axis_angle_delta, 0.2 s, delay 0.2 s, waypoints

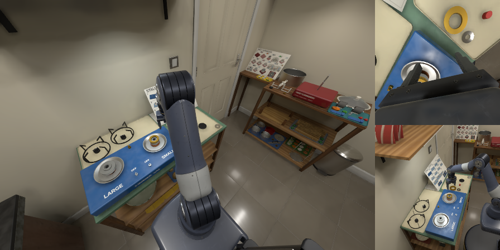R 525 -172 139, 0 0 -100, -56 -83 0, 88. Base. Camera 3 101 729, 54 -46 -71, -64 -76 0

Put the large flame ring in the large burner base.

position: 0.6 -5.5 -3.1; rotation: 0.00 0.00 -1.00 13.9
base: 0.0 0.0 0.0
